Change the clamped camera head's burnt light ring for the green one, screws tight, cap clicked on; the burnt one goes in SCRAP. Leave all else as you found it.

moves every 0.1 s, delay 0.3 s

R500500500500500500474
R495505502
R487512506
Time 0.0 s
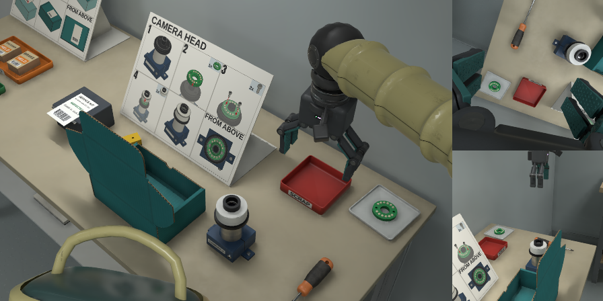C544 R543680428500600500416500554112e579604316

R477521511
R470528514e486503524
R466533515e485505528
R465535516e482506530
R464534516e480506530
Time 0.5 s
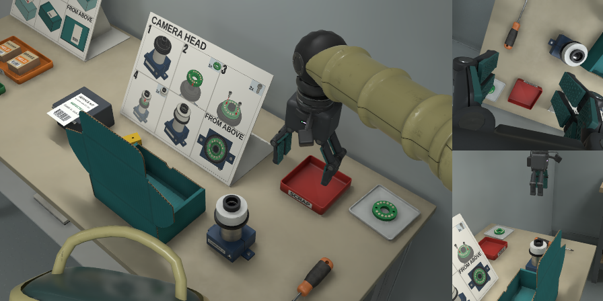C544 R536686432500600500416500555086e576604320

R463534516e479507531
R465534516e479508530
R467533515e479509529
R472528512e482509524
R479520509e487507518
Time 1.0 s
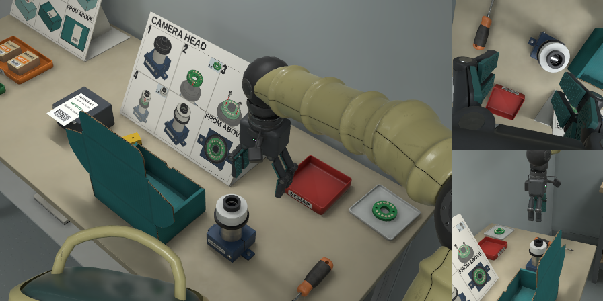C544 R515706442500600500416500555086e563608340

R487511506e493504510
R495504502
hold
hold
R500501500
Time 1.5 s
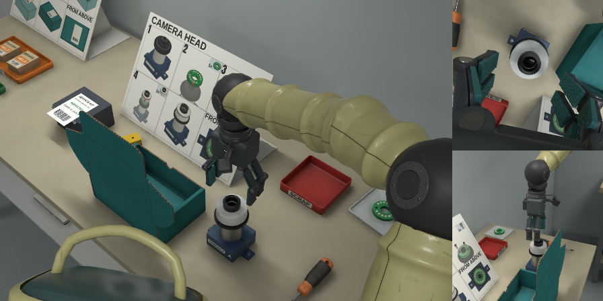C544 R506716446500600500416500555086e557612349

R499510497
R498520494
R498526494
R498527496e500506508
R499525498e501507509
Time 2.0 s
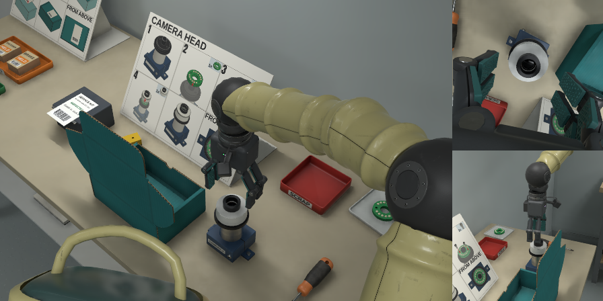C544 R505720445500600500416500555086e557612349

R500520499e500506508
R499511500e499503504
Re499501501
hold
hold
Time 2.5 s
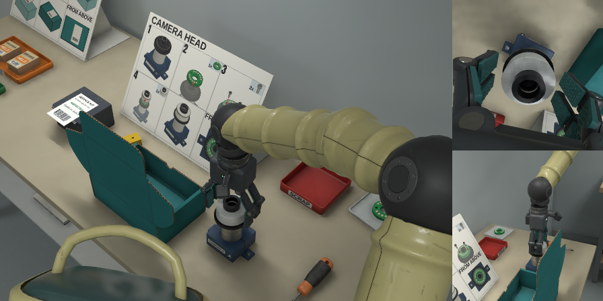C544 R505732444500600500416500555086e556615353

R500500500500500500460
R500500499500500500460
R500500499500500500460
R500500500500500500460
R501500500500500500490
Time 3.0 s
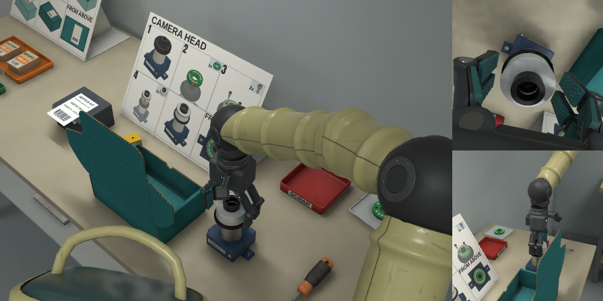C544 R505732443500600500416500555071e556615353

R501500500500500500490
R501499500500500500490
R501494500
R501488500
R500484500
R502483501
R512481506e508499494
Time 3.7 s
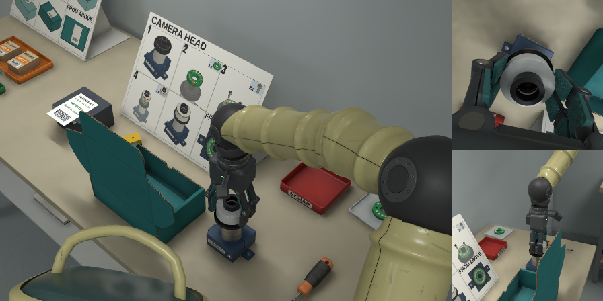C544 R505729443499600500416499555064e556614352

R524480511e515502495
R536486517e520507498
R543495520e522511503
R541512519e520515508
R535527516e516518512
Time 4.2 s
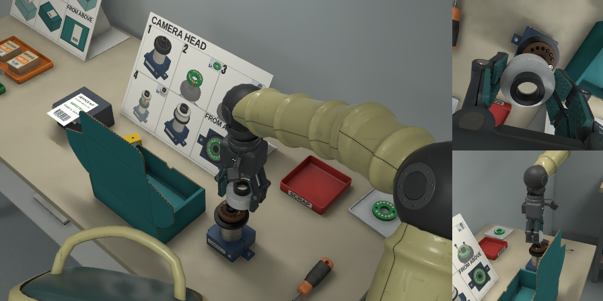C544 R514720448499600500416499555064e562614349

R525541512e511520516
R518549508e508520518
R513552506e505520519
R510550504e504520519
R506542502e502517516
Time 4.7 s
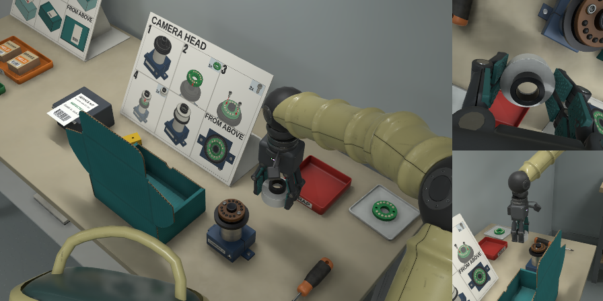C544 R531736456499600500416500555064e570624356

R502531501e501513512
R500521500e499509508
R500514500e499505505
R500506500e500502502
Re500500501
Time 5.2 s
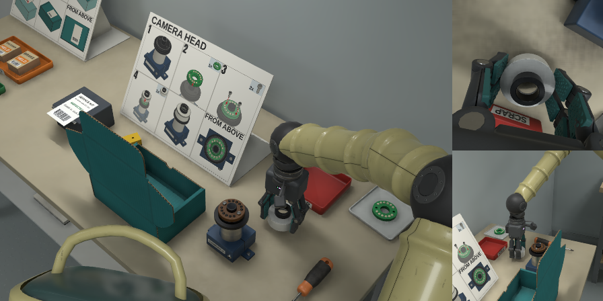C544 R534756457499600500416500555064e572633364

hold
hold
R500500500500500500522
hold
hold
hold
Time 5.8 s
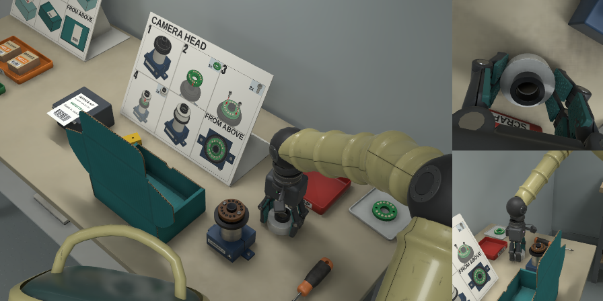C544 R535758457499600500416499555064e572633365

R500498500
R500489500
R500480497
R504475487500502500500e505485482
R509477475500503500500e510481474
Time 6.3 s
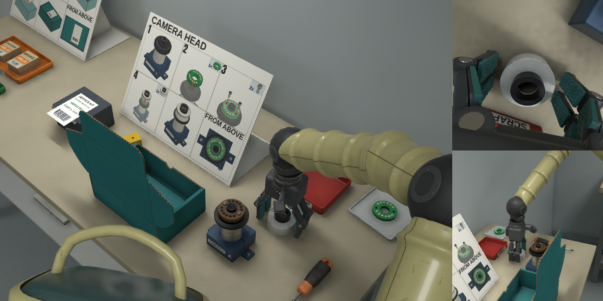C544 R535757457499600500416499555086e572633364

R514483464500504500500e512478468
R516488457500505500500e512477465
R517491454499506500500e512478464
R517493455499506500500e512481464
R516495457499505500500e511483465
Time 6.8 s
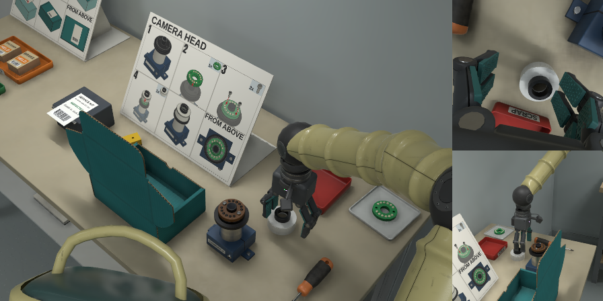C544 R539746445499600501419499559086e576622349

R515496459499505500500e510485467
R512497468499504500500e508489474
R509498478499503500500e505493483
R504499489e502497492
Re500499498
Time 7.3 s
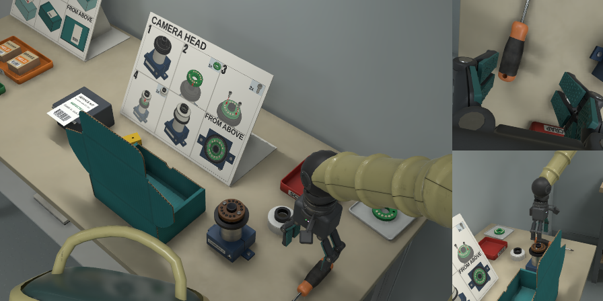C544 R547743422499600501425499567086e582613331

hold
R500500501
R500502500500500499464
R498509499
R497517498
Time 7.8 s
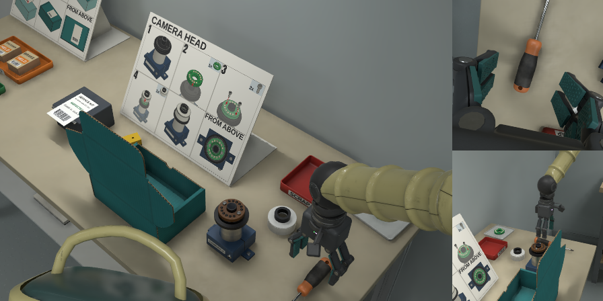C544 R549743418499600500427499568086e582612329

R498522498e501507512
R499523498
R499521498
R499517500
R500509500
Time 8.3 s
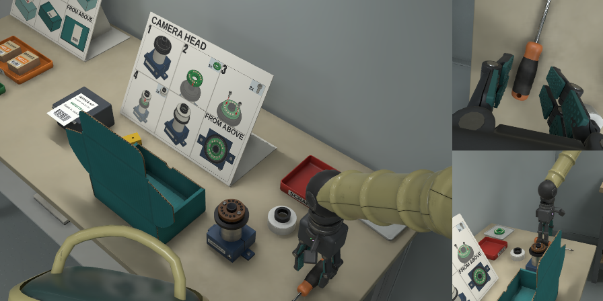C544 R548751417500600500427500568050e581614334

hold
hold
R499500500
hold
R500500500
